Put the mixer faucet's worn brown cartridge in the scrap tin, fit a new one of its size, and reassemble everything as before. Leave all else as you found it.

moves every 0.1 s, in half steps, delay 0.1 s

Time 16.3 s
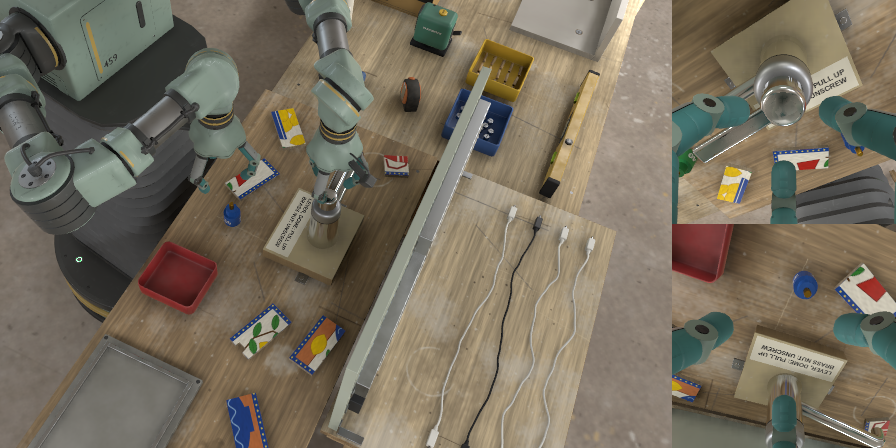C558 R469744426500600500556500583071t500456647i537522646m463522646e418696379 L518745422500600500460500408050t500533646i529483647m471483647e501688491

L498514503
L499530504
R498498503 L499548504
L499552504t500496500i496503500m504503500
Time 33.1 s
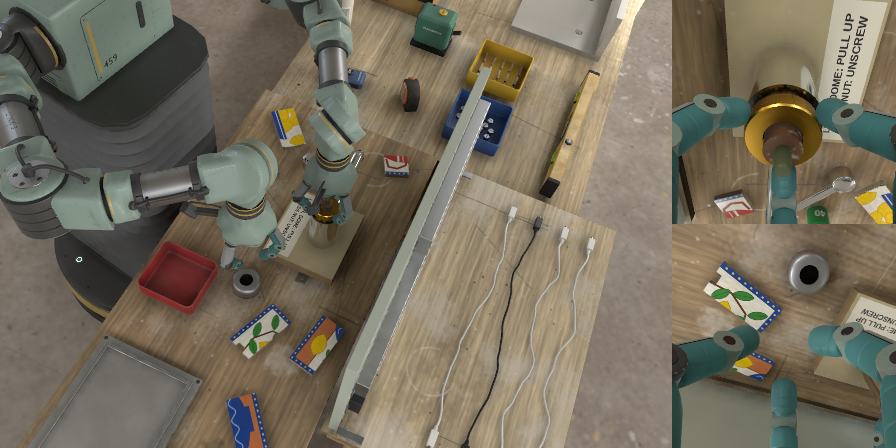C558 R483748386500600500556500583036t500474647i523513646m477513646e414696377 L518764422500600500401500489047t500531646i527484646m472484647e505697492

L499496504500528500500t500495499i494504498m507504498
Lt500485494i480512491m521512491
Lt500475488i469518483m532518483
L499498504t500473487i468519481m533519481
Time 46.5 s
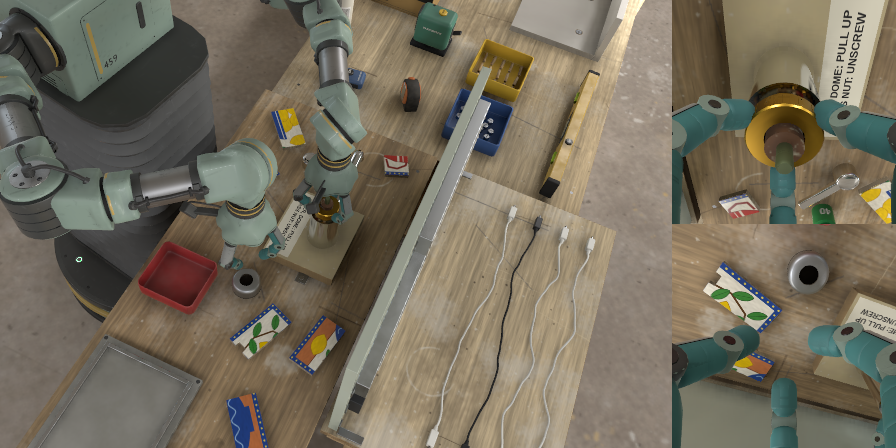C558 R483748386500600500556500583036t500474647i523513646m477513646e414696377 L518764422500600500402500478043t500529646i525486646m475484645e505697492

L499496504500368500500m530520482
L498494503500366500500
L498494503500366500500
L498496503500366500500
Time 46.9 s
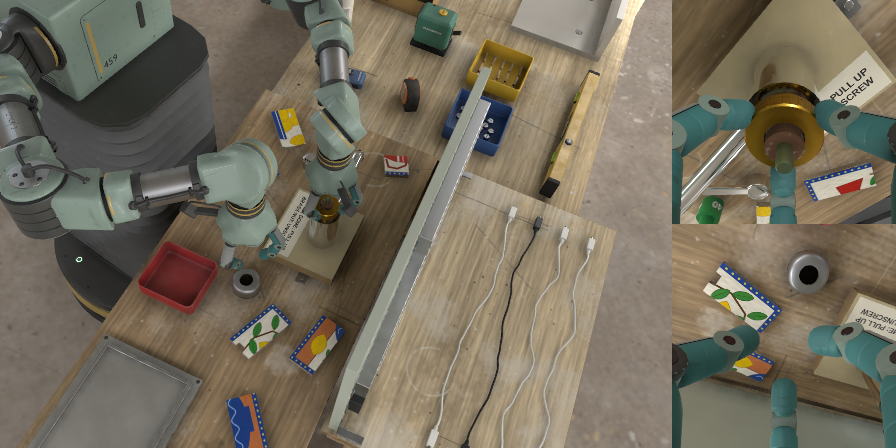C558 R483748386500600500556500583036t500474647i523513646m477513646e414696377 L518764422500600500444500417043t500529646i525486646m475484645e505698492

L498496503500366500500
L498496503500366500500
L498496503500366500500m530521481
L498496503500366500500e500516497
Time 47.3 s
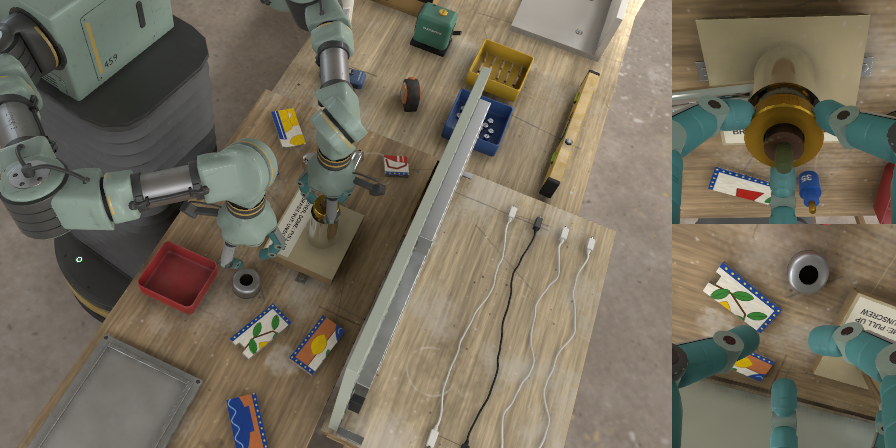C558 R483748387500600500556500583036t500474647i523513646m477513646e414696377 L518764422500600500518500402043t500529646i525485646m475484645e505699492

L498496503500366500500
L498496503500366500500
L498496503500366500500
L498496503500366500500
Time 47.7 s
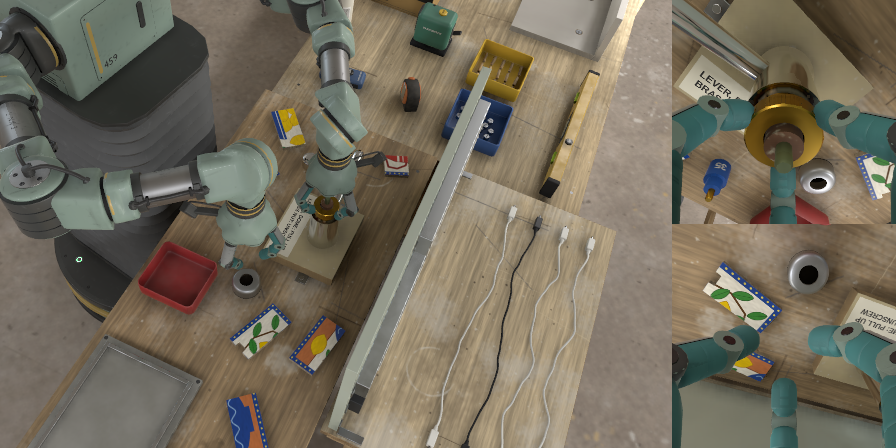C558 R483748387500600500556500583036t500474647i523513646m477513646e414696377 L518764422500600500582500442043t500529646i525485646m475484645e506700492

L498496503500366500500
L498496503500366500500m529522482
L498496503500366500500
L498496503500366500500
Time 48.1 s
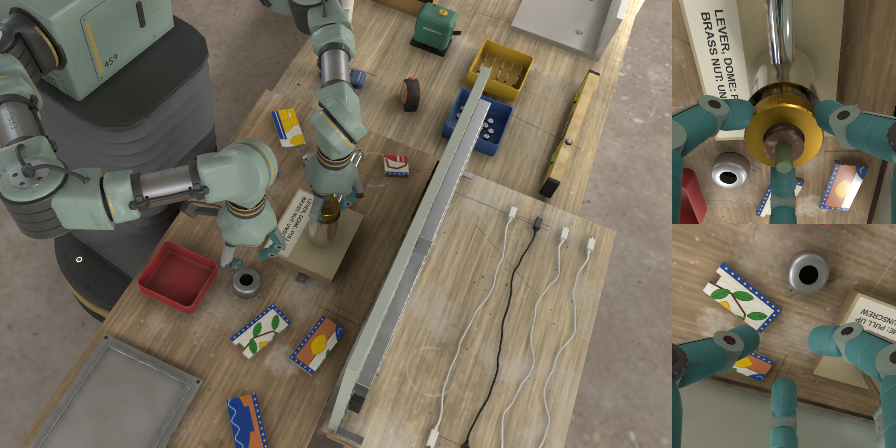C558 R483748387500600500556500583036t500474647i523513646m477513646e414696377 L518764422500600500599500516043t500529646i525485646m475485645e506701492

L499496502500366500500
L499496502500364500500e498520493
L500494503500364500500
L499494504500366500500
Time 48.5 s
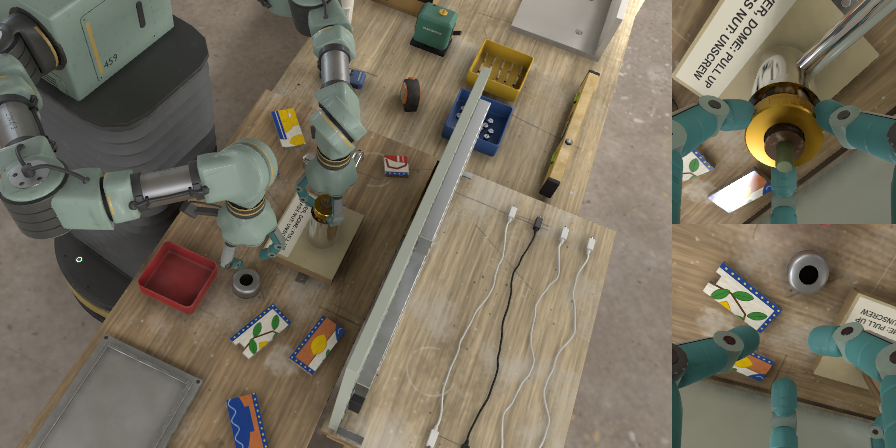C558 R483748387500600500556500583036t500474647i523513646m477513646e414696377 L518763422500600500560500580043t500529646i525486646m474485645e507703492

L499492504500378500500
L498492503500398500500
L499492504500430500500
L498494503500462500500
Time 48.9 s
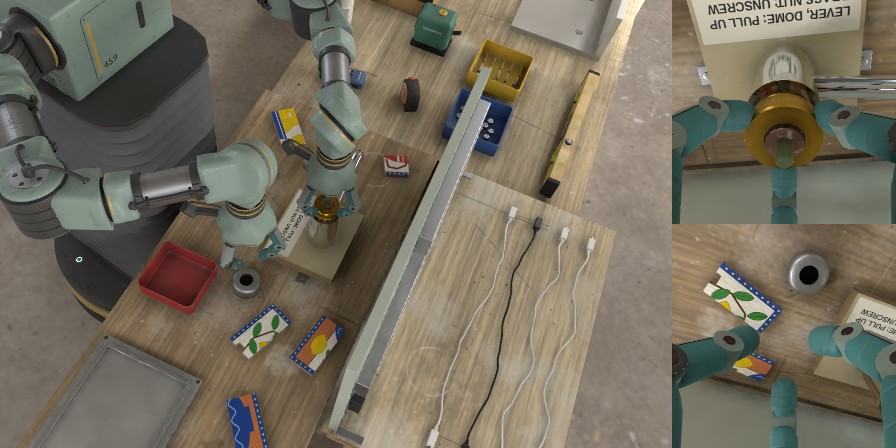C558 R483748386500600500556500583036t500474647i523513646m477513646e414696377 L518763422500600500492500600043t500529646i525485646m474485645e507705492

hold
hold
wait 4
L498498506
hold
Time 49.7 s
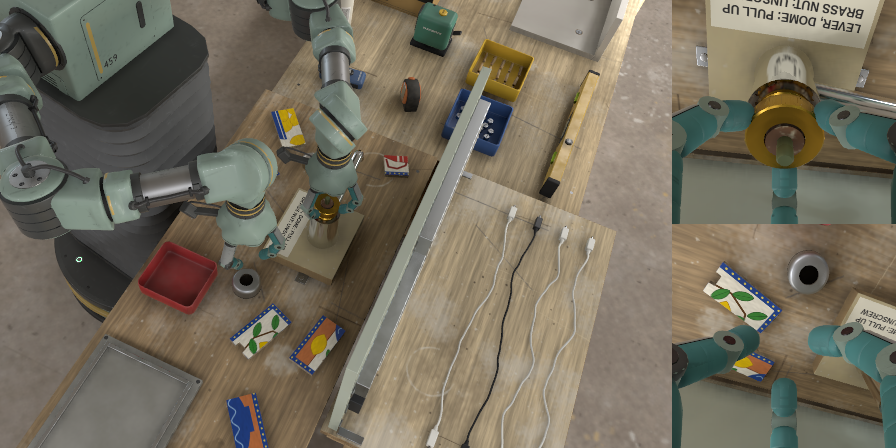C558 R483748386500600500556500583036t500474647i523513646m477513646e414696377 L518762422500600500475500597043t500529646i525485646m474485645e507705492

hold
hold
L498478503t500473488i469520481
L498456503
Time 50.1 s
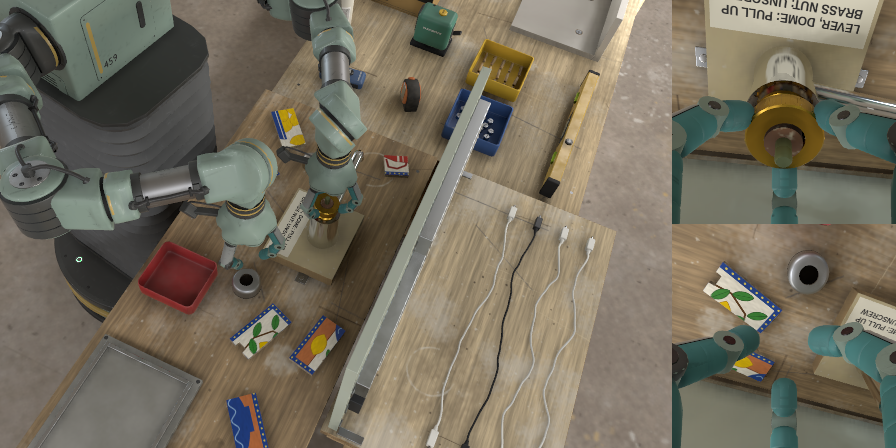C558 R483748386500600500556500583036t500474647i523513646m477513646e414696377 L518762422500600500475500597043t500529646i525485646m474485645e507705492

L499418504500504500500t500474489i470519482m528521483
R501496506 L499394512500510500500
R511494515 L500392534499518502500
R525494531 L501408563499526502500
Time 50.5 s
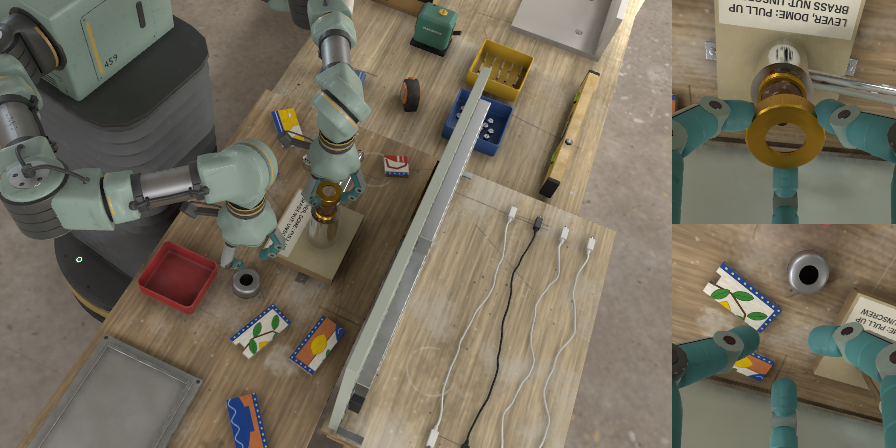C558 R484748387500600500556500583036t500474647i523513646m477513646e414696377 L518750423500600501478499598043t500530646i525486646m473486645e506698492

R549494556 L507442599500534500500t500474488i472518482
R569494575 L512470625500538500500
R584494592 L513490641500540500500
R591496596 L511496647499542502500
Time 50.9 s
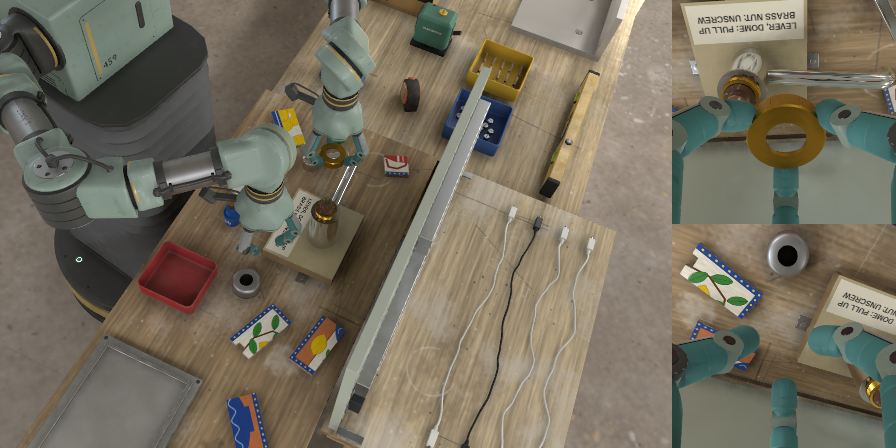C558 R492747395500600500556500583036t500474647i523513646m477513646e421696381 L520740439500600500498500600043t500530646i524486645m473486645e512690506

R593498600 L508498645500542500500
R591500599 L506502641502540501500i473518484m528519484
R586504593 L506518621502536501500
R577508584 L504534595502530501500
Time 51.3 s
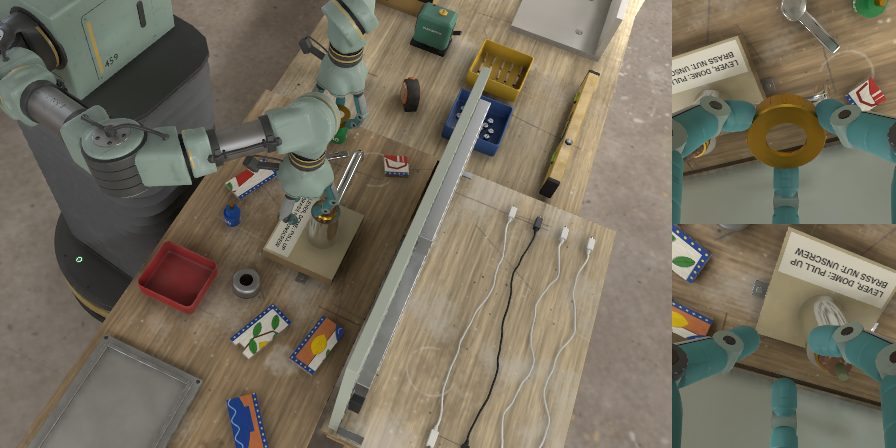C558 R508748412499600500556500583036t500474647i523513646m477513646e437695395 L521741463500600499521500598043t500530646i524486645m473486645e520689530

R558522563 L502542558502524501500
R538536543 L500536527500516500500
R517552520 L497522508
R505556506t500504500i497498500m503498500 L496508499501504498500
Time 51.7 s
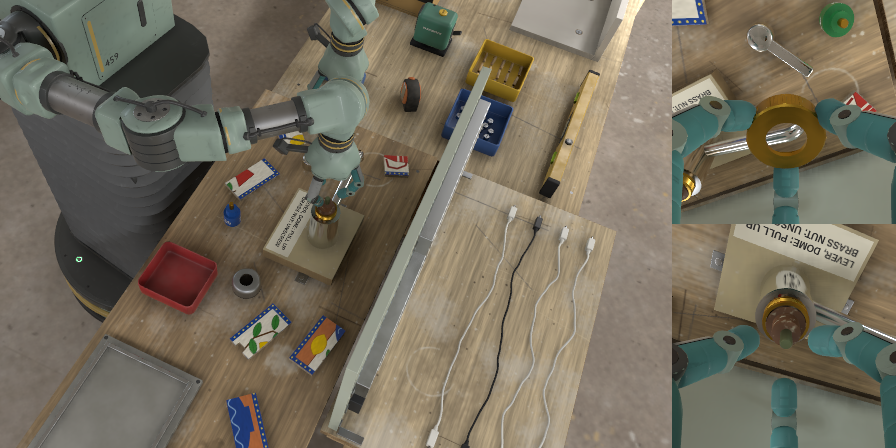C558 R518752422499600500556500583036t500474647i523513646m477513646e448698408 L522747473499600499534501594043t500530646i524486645m473486645e522693543

R497548500t500505500i496498500
R496536499t500505500i496498500m503498500 L496496499
R494520501t500505500i496498500m504498500
Rt500505500i496498500
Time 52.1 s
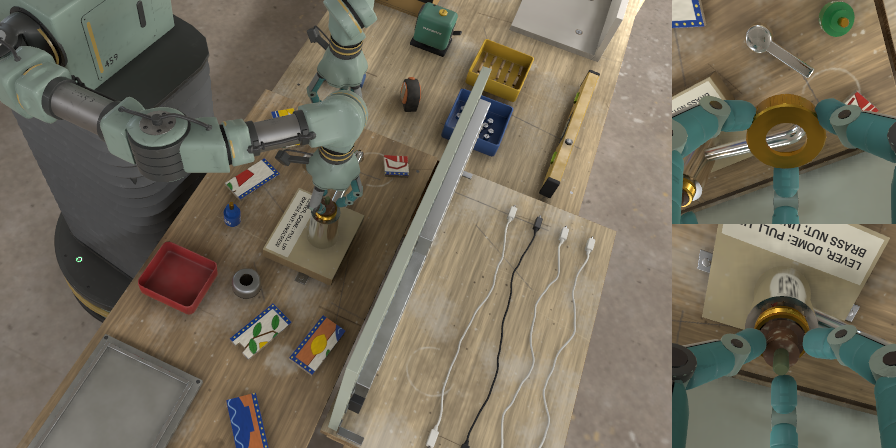C558 R519760423500600500556500583028t500479647i519511646m480511646e449703408 L522748473500600500535500594043t500530646i524486645m473486645e522693543

Rt500500499i496498500m504498500 Li473519484
Rt500499499i496497500m504498500
Ri496497500m504498500
Ri500499500m504498500
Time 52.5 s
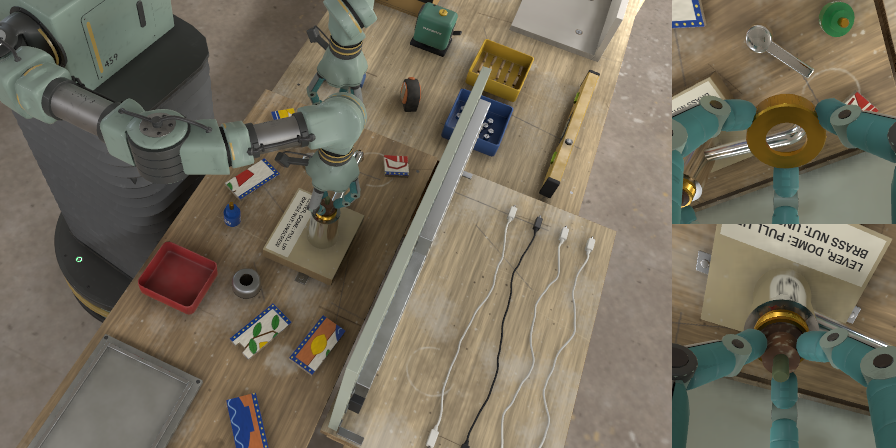C558 R519761423500600500556500583022t500479646i515509647m484509646e449704408 L522748473500600500535500594043t500530646i525486645m473486645e522693543

Rt500504499i495498498m504497498
Rt500512495i485492491m514492492
Rt500519491i477487485m521488486
R496494499
R496480499t500517492
R496462499i480487487m519488487
R497436500t500519490i477486484m522486484
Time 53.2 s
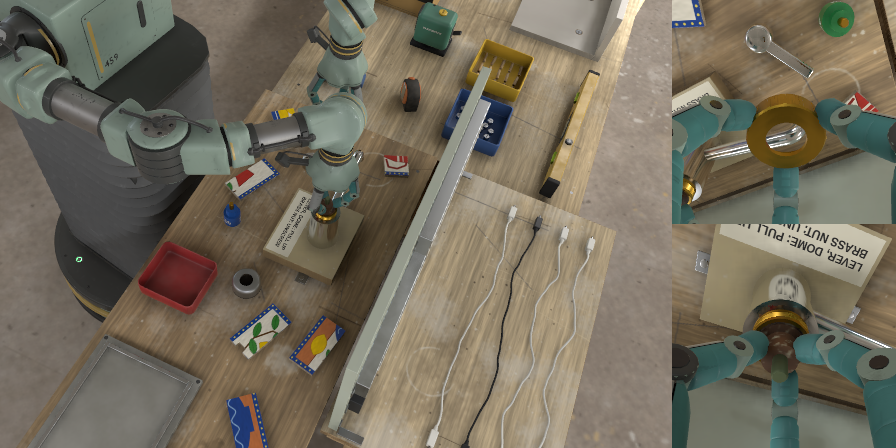C558 R519761423499600500556500583017t500480646i513508646m487508646e449704408 L522748473500600500535500594043t500530646i525486645m473486645e522693543

R494418501t500521489i475484481m524484482
R487414498t500524487i472483478m527483479
R475416494
R447442481
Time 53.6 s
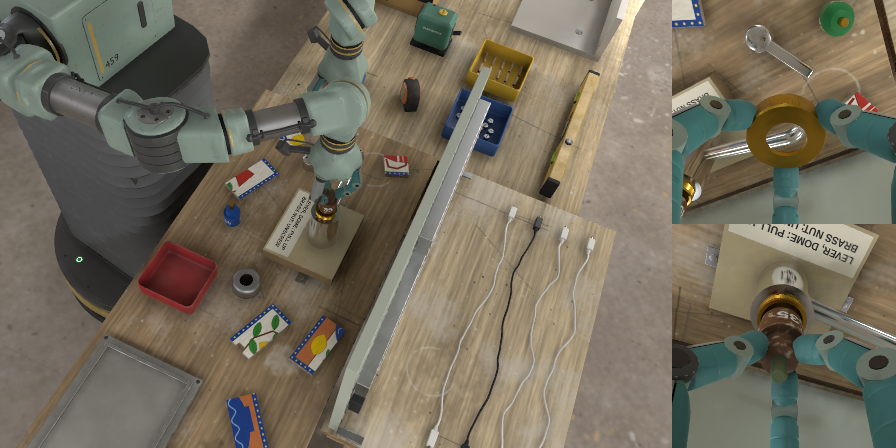C558 R519750423500600500556500583017t500480646i512508646m487508645e449697409 L522748473500600500535500594043t500530646i525486645m473486645e522693543

R419464468
R390484457
R374490452e403512392 Li474520483
R364494452e397514397
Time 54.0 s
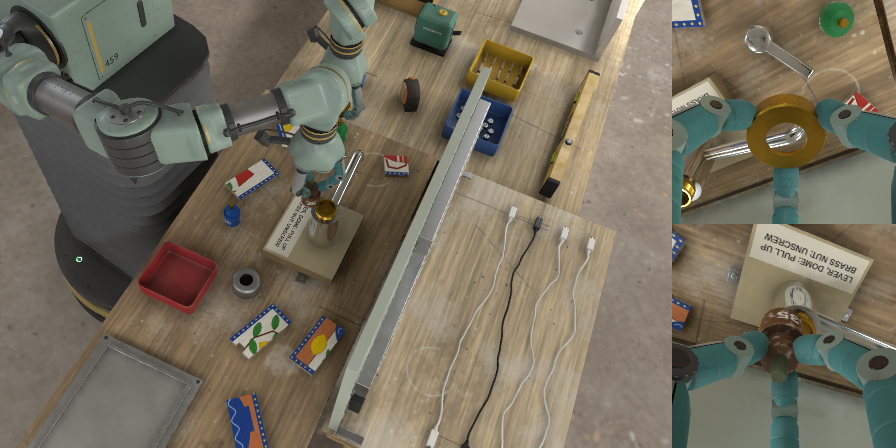C558 R508743418500600500556500583017t500481646i512508646m487508645e440692399 L522748473500600500535500594043t500530646i525486645m473486645e522693543

R362496451i473482479e393518406
R364498452e389510418
R367502452e387514427
R368514453e384518435
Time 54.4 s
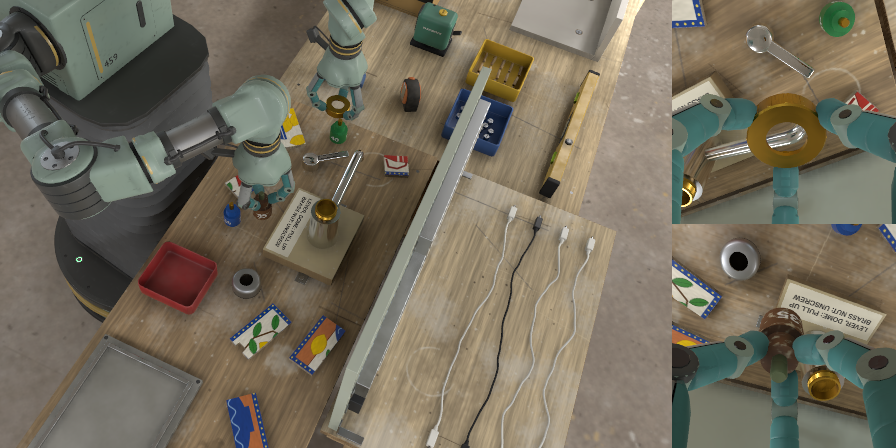C558 R485742410501600500556500583017t500481646i512508646m487508645e421694382 L522748473500600500535500594043t500531646i525487645m474486645e522693543

R371526452e384526442
R377546454e386538449
R386564459e395548457
R403586466e406558466
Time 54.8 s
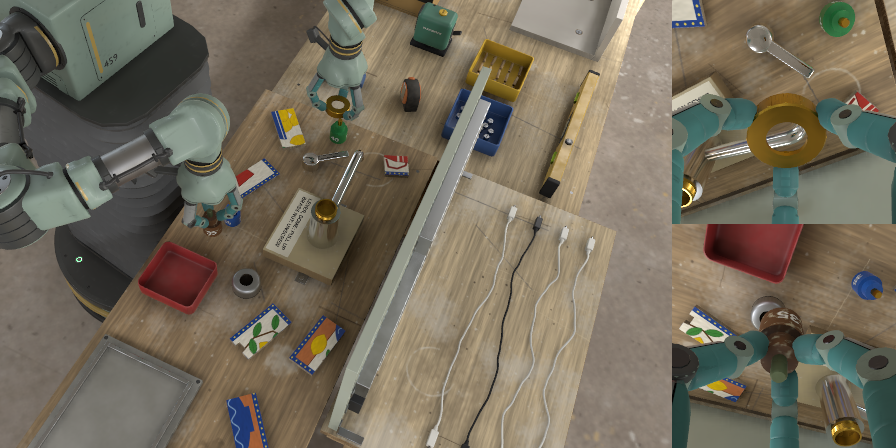C558 R464746402501600500556500583017t500481646i512508646m487508645e401698371 L522748472500600500535500594043t500531646i525487645m474486645e522694543

R425602474e425564474
R450606483e450564483
R469596492e474560491
R485572497e491546496
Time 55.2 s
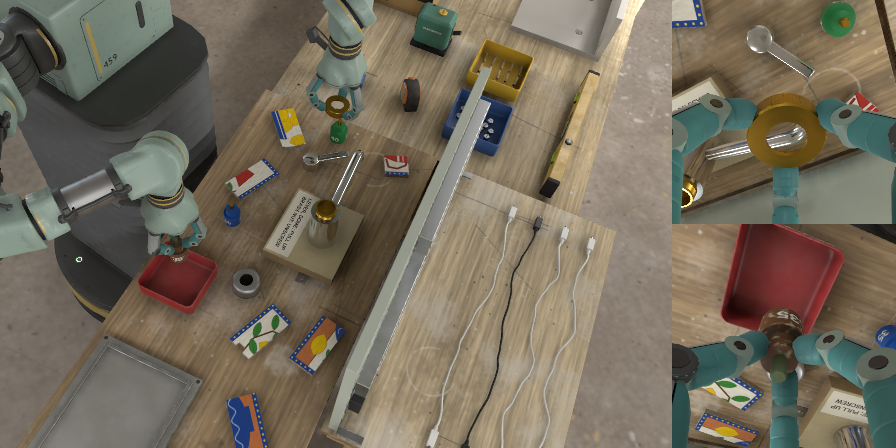C558 R450762396500600500556500583017t500481646i512508646m487508645e386708366 L522748472500600500535500594043t500531646i525487645m474486645e522694543

R493548500e497534498
R497524500t500524486i474482479m526483479e498516499 Li473518484m527520484
Re504508501
R498500503
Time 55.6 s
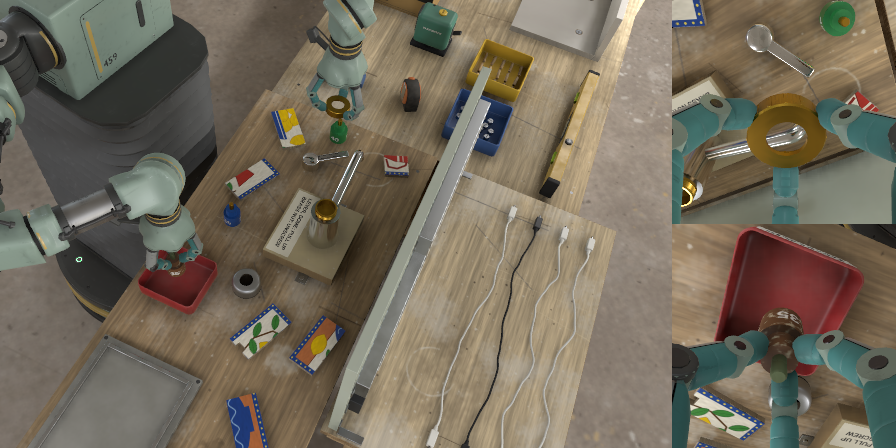C558 R448773396500600500556500583017t500481646i513508646m487508645e384714366 L522748472500600500535500594043t500531646i525487645m474486645e522693543

hold
hold
hold
hold
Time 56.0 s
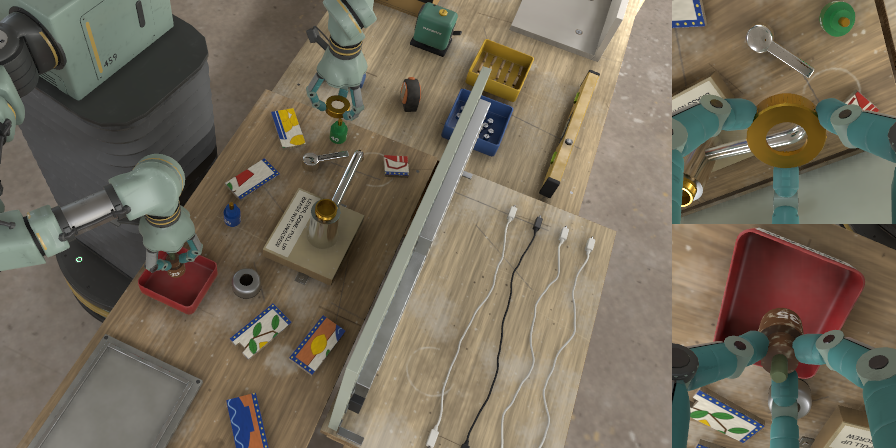C558 R448773396500600500556500583017t500481646i513508646m487508645e384714366 L522748472500600500535500594043t500531646i525487645m474486645e522693543

Ri474481479m525482480 L499498502
L500498500
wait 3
R499510502
R499524502
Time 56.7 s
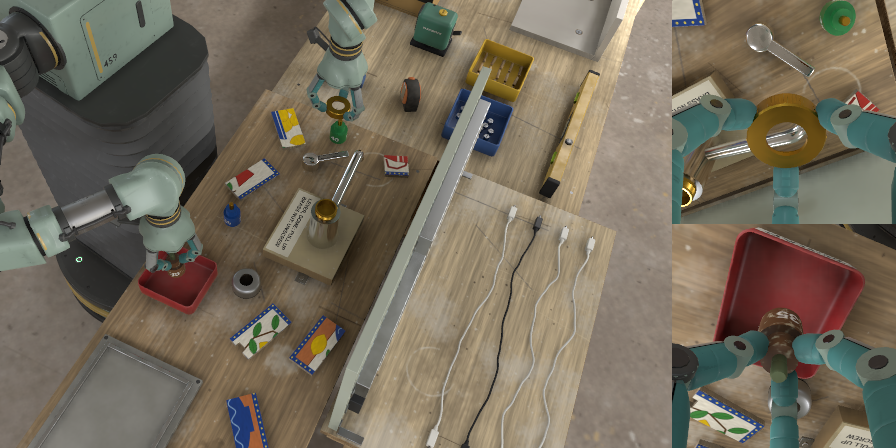C558 R448773396500600500556500583017t500481646i513507646m487508645e384714366 L522748472500600500535500594043t500531646i525487645m474486645e522694542

R499542502
R499550502
R499548502
R499538502
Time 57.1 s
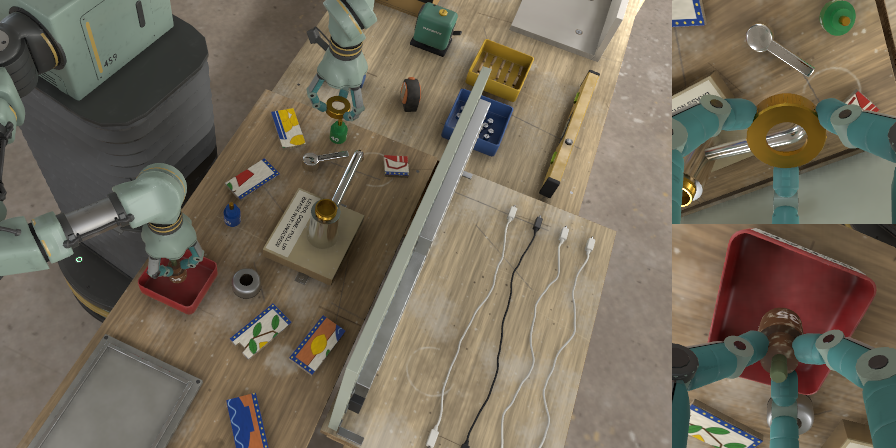C558 R448780396500600500556500583017t500481646i513507646m487508645e385718366 L522748472500600500535500594043t500531646i525487645m474486645e522694542

R499528502
R499518502
R498510503
R499510502t500518490i480485485m519486486
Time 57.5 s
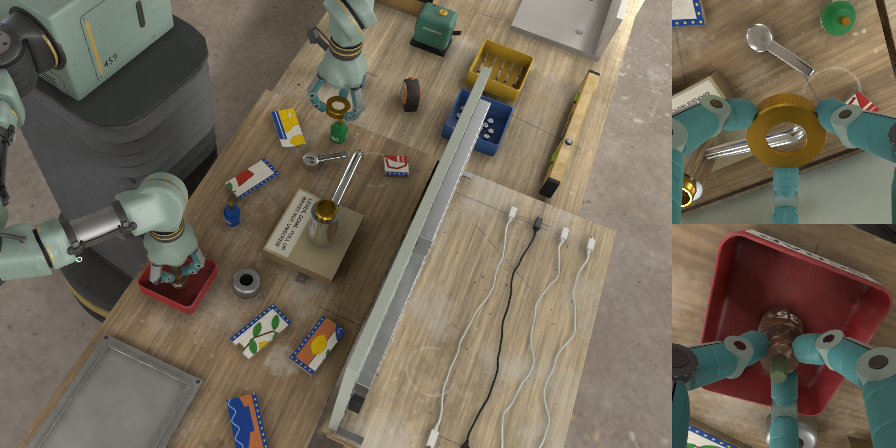C558 R448786396500600500556500583017t500481646i513507646m487508645e385721366 L522748472500600500535500594043t500531646i525487645m474486645e522694542

Rt500506497i493494496m507495496
Rt500499500i501500500m499500500
Rt500498500i502501500m498501500
R499500502t500497500i502502500m498502500
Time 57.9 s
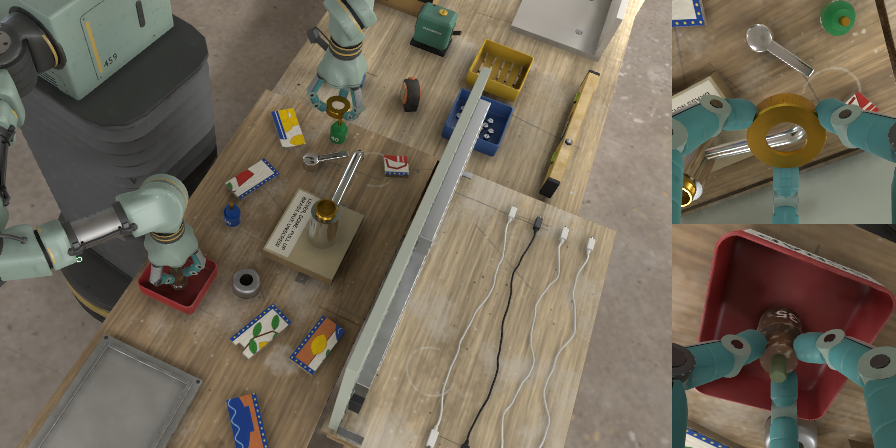C558 R448786396500600500556500583020t500478646i514508646m486508646e385722366 L522748472500600500535500594043t500531646i525487645m474486645e522694542

Rt500497500i503502500m497502500
Rt500495500i508505500m493504500
Rt500497501m493503501
Rt500499501i505503501
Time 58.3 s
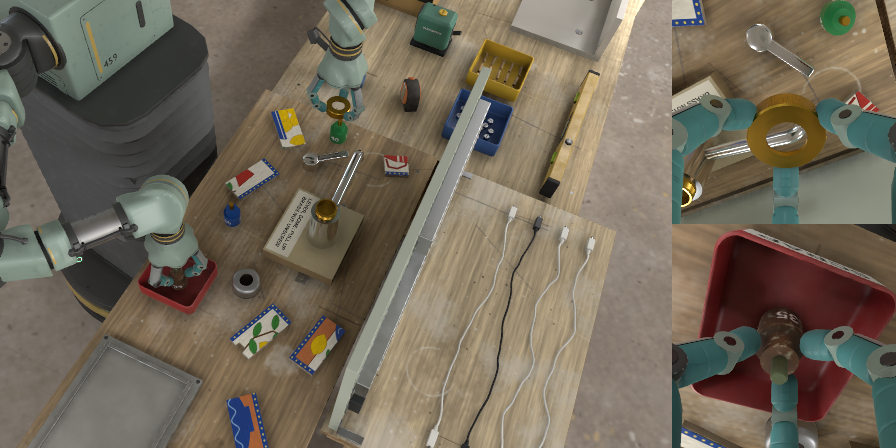C558 R448787396500600500556500583031t500474646i519511646m481511646e385722366 L522748472500600500535500594043t500531646i525487645m474486645e522694542

Rm497501501
hold
R499496502
R499492502 Lm526520484
R499478502
R499460502
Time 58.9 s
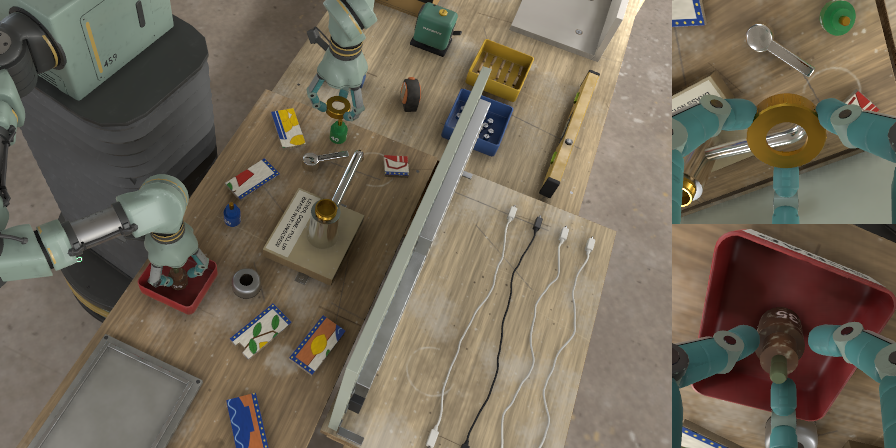C558 R448786396500600500556500583036t500474647i523513647m477513647e385722366 L522748472500600500535500594043t500531646i525487645m474487645e522694542

R499436504e504460498
R501418508
R513420527
R527434547
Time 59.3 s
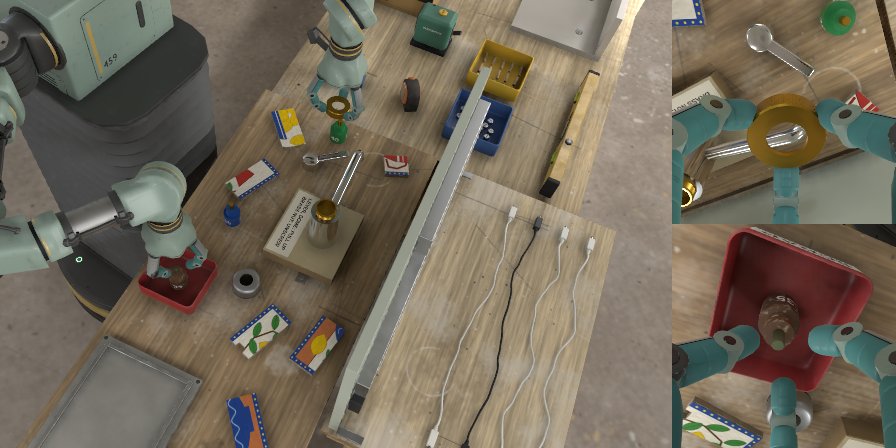C558 R448776396500600500556500583036t500474647i523513647m477513647e385717366 L522748472500600500535500594043t500531646i525487645m473487645e522694542

R543458576
R556478596
R562492608
R566498613
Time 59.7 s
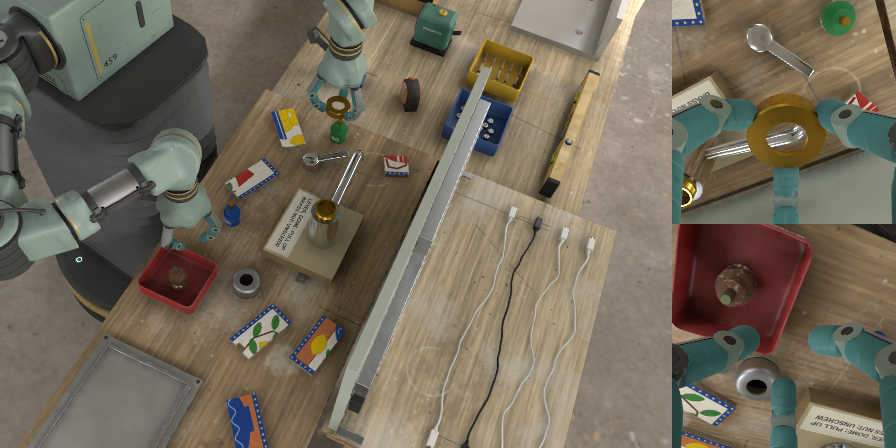C558 R456770408500600500556500583036t500474647i523513647m477513647e396712368 L522748472500600500535500594043t500531646i525487645m473487645e522694542

R565500610
R561502607
R549516588
R536530569
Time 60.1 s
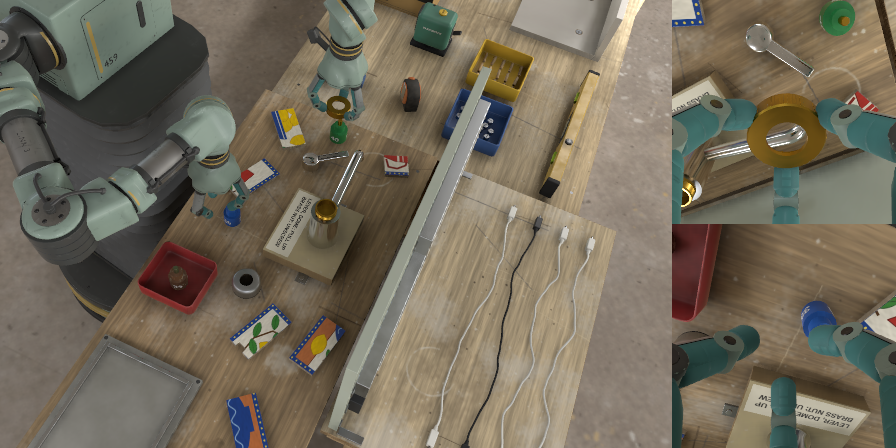C558 R467770427499600500556500583036t500474647i523513647m477513647e416714376 L522748472500600500535500594043t500531646i525487645m473487645e522694542

R520536540
R509532519
R501518506
hold
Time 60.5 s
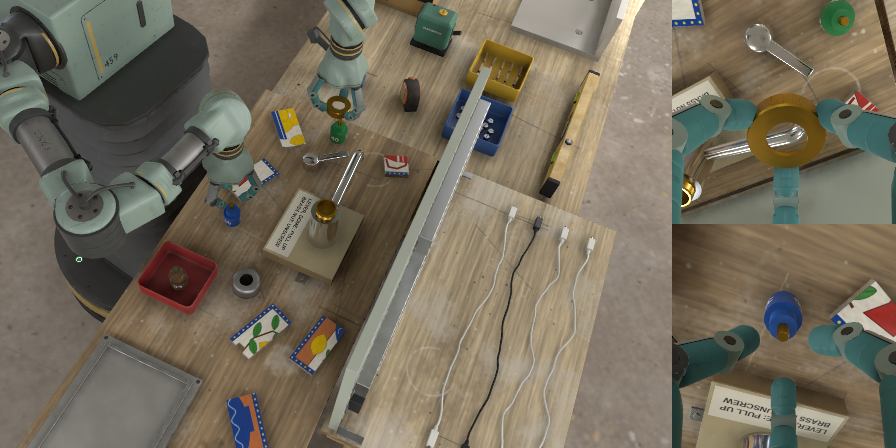C558 R471776434499600500556500583036t500474647i523513647m477513647e425718381 L522748472500600500535500594043t500531646i525487645m473487645e522694542

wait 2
R497498500
hold
R497498498
R497500498
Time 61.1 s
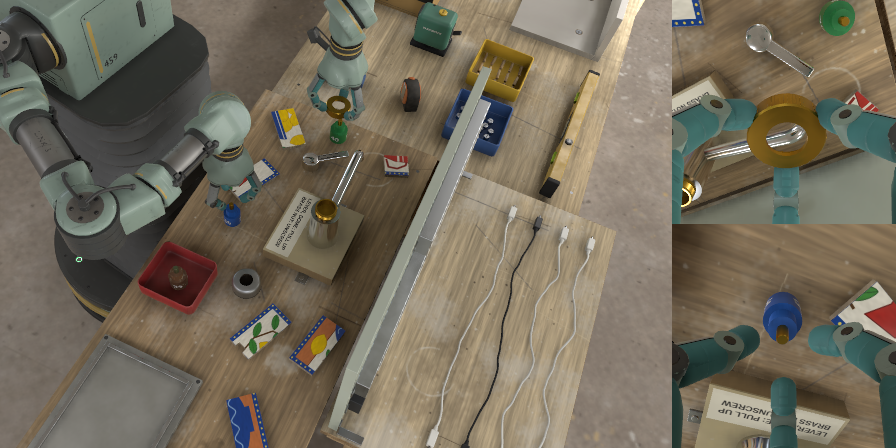C558 R471776434500600500556500583036t500474647i523513647m477513647e425719381 L522748472500600500535500594043t500531646i525487645m473487645e522694542

hold
hold
hold
R497512500
R497528500 Lt500473488i474519485m526520485
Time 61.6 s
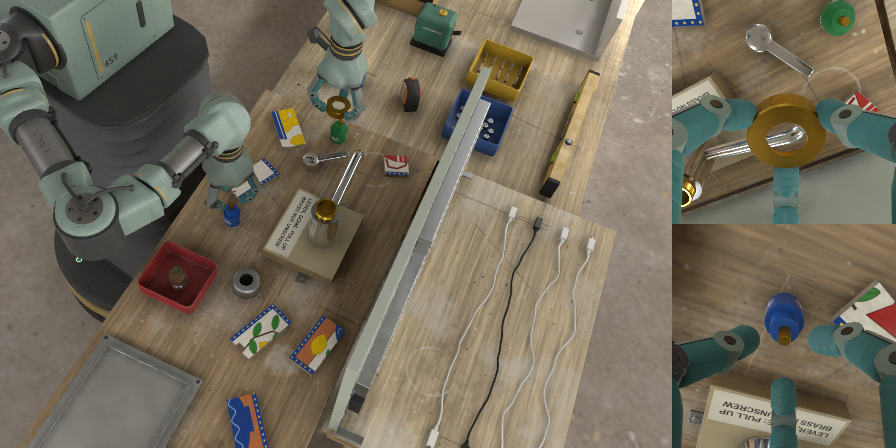C558 R471777433500600500556500583036t500474647i523513647m477513647e424719381 L522748472500600500535500594043t500531646i525487645m473487645e522694542

R496544502
R497548500t500505500i496498500m504498500
R497542500i495497500m505498500
R497530500t500506500i495497500m505498500
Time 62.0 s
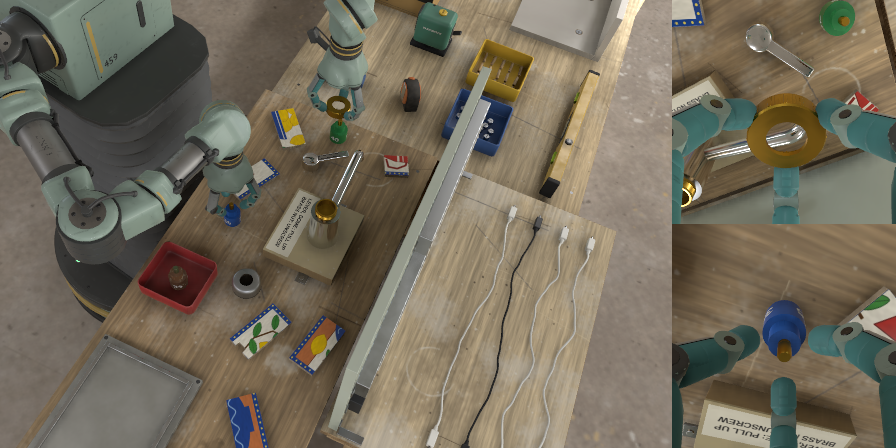C558 R471783433500600500556500583035t500475647i522513647m478513647e424723381 L522748472500600500535500594043t500531646i525487646m473487645e522694542

R497516500t500506500i495497500m505497500
Rt500505500i495497500m505497500
Rt500506500i495497500m505497500
Rt500505498i494496497m506496497
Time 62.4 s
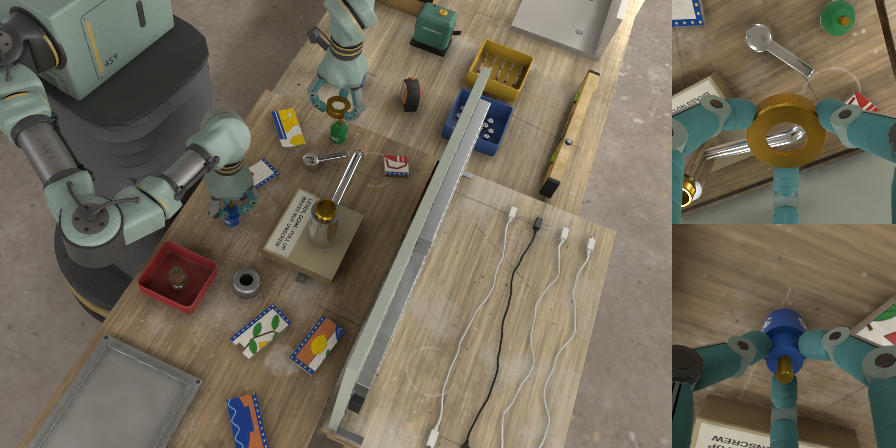C558 R471787433500600500556500583022t500482647i516510647m483510647e424726381 L522748472500600500535500594043t500531646i525487646m473487645e522694542

Rt500514492i482490489m517490489
Rt500522486i472484479m528484479
Rt500525485i470483477m530482477
Rt500524486
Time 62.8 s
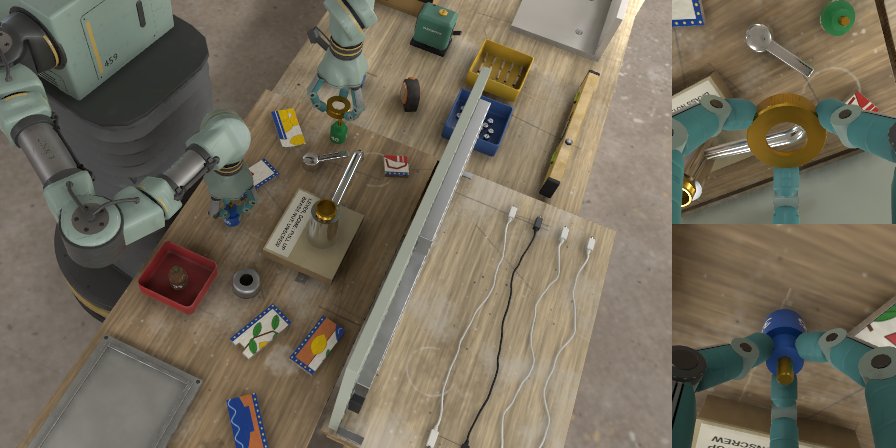C558 R471787433500600500556500583018t500484646i515508646m485509646e424726381 L522748472500600500535500594043t500531646i525487646m473487645e522694542

Rt500523486
R499494502
R499482502m530483478
R499460502
R500430500
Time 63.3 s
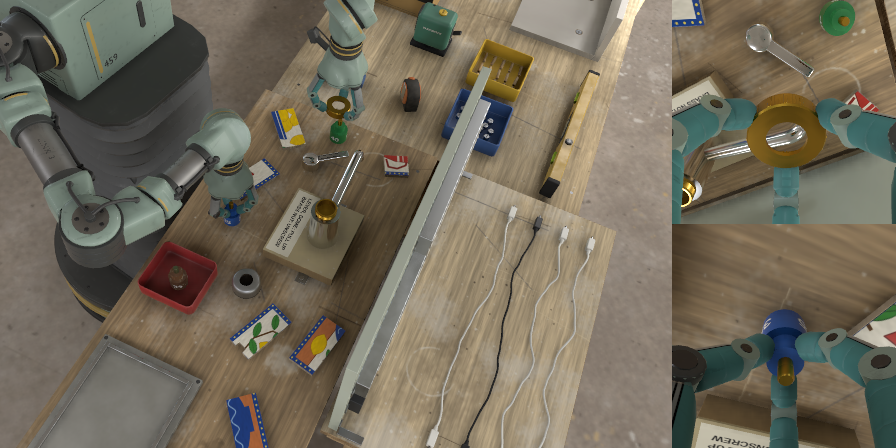C558 R471787433500600500556500583017t500485646i515508646m485509646e424726381 L522748472500600500535500594043t500531646i525487646m473487645e522694542

R503402500
R512382497
R521374495
R539374491
